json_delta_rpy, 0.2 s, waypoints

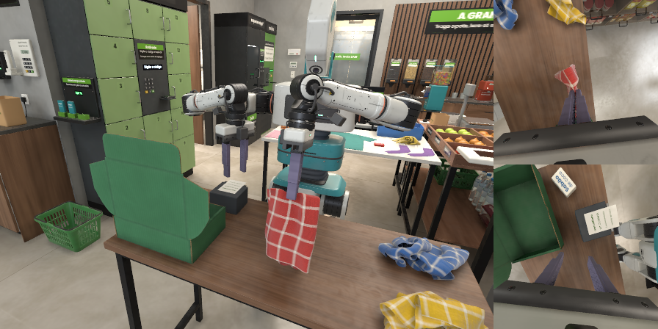R 428 -179 202, 0 0 -100, -91 41 0, 60. L 592 66 247, 17 0 -99, 99 1 17, 4. Base. Camera 1186 205 558, -85 -38 -36, -42 91 2

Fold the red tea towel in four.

{"left": {"position": {"x": -0.1, "y": 0.0, "z": 0.1}, "rotation": {"roll": 0.0, "pitch": 0.0, "yaw": -0.1}, "grip": 0.00}, "base": {"forward": -0.2, "left": 0.0, "turn_left": 0.0}}
